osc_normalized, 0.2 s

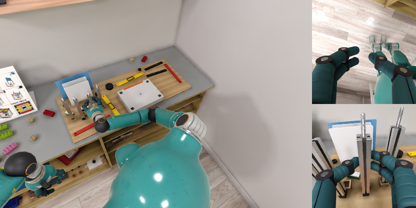R 594 -142 159, 90 -35 -25, -36 -93 -1, 13, tips 0 -14 144, 12 16 146, -12 16 146. L 298 238 250, -1 -1 -100, -10 -100 1, 16, tips 0 17 145, 12 -16 147, -12 -17 146. Base. Camera -61 152 1001, 33 -51 -79, -77 -63 8

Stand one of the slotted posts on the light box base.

[0.000, 0.000, 0.000, 0.000, 0.000, 0.000, 1.00, 0.000, 0.011, -0.005, 0.000, -0.020, -0.007, 0.000, -0.019, -0.007, 0.000, 0.000, 0.000, 0.000, 0.000, 0.000, 0.73, 0.000, 0.000, 0.000, 0.000, 0.000, 0.000, 0.000, 0.000, 0.000, 0.000, 0.000, 0.000]
